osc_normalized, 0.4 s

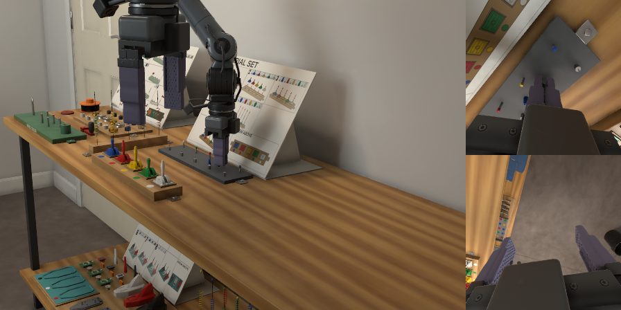R 523 -227 1100, 0 0 -100, 0 -100 0, 94. L 324 431 816, 0 0 -100, -2 -100 0, 6. Base. Camera 928 -904 1268, -38 88 -29, 92 40 2

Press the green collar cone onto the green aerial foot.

[0.000, 0.000, 0.000, 0.000, 0.000, 0.000, -1.00, -0.217, -0.353, 0.243, 0.000, 0.000, 0.000, 1.00, 0.000, 0.000, 0.000]
